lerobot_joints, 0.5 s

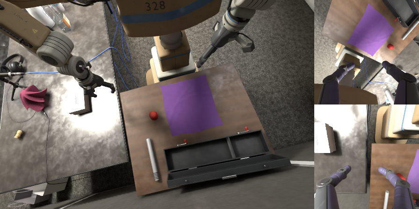R joints -38 133 19 131 -48 7 66, 286 -376 155, 0 0 -100, 0 100 0, 67, tips 0 -46 146, 0 37 147. L joints 136 16 -116 111 -44 38 -38, 324 68 304, -8 -26 -96, 60 -78 16, 68, tips 0 46 146, 0 -38 147. Torso joints 515. Base. Camera 629 -106 797, -33 -6 -94, 20 97 -14
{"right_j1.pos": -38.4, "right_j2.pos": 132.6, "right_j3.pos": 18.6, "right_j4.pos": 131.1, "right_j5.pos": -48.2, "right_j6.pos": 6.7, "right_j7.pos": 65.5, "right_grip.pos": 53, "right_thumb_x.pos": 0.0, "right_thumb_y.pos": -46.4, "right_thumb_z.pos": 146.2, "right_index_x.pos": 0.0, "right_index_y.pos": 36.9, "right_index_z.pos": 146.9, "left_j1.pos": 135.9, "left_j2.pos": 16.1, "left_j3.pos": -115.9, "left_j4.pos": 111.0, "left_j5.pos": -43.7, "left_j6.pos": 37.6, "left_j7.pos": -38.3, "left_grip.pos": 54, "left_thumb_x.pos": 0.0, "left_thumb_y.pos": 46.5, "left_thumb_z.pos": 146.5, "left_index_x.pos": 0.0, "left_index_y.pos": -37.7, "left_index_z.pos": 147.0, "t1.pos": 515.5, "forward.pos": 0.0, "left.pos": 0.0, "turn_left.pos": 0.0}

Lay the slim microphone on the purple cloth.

{"right_j1.pos": -38.6, "right_j2.pos": 132.6, "right_j3.pos": 18.5, "right_j4.pos": 131.1, "right_j5.pos": -48.1, "right_j6.pos": 6.6, "right_j7.pos": 65.5, "right_grip.pos": 30, "right_thumb_x.pos": 0.0, "right_thumb_y.pos": -28.4, "right_thumb_z.pos": 146.3, "right_index_x.pos": 0.0, "right_index_y.pos": 26.5, "right_index_z.pos": 147.0, "left_j1.pos": 128.3, "left_j2.pos": 24.5, "left_j3.pos": -121.2, "left_j4.pos": 118.3, "left_j5.pos": -41.9, "left_j6.pos": 25.0, "left_j7.pos": -24.7, "left_grip.pos": 29, "left_thumb_x.pos": 0.0, "left_thumb_y.pos": 26.5, "left_thumb_z.pos": 146.5, "left_index_x.pos": 0.0, "left_index_y.pos": -24.9, "left_index_z.pos": 147.1, "t1.pos": 516.2, "forward.pos": 0.0, "left.pos": 0.1, "turn_left.pos": 0.0}
